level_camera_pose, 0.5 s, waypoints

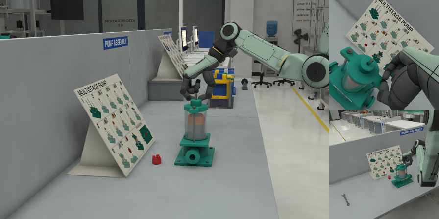R 110 264 1439, 0 100 0, -100 0 0, 0, tips 22 42 129, 25 68 132, 8 53 85, -13 50 75. Base. Camera 448, 0 20 98, 100 1 0
R527566610500600500400500500000t500500500i500500500m500500500r500500500 B500500500

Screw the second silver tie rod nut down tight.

R527566610500600500400500500005t494497499i506503499m500500498 B501500500
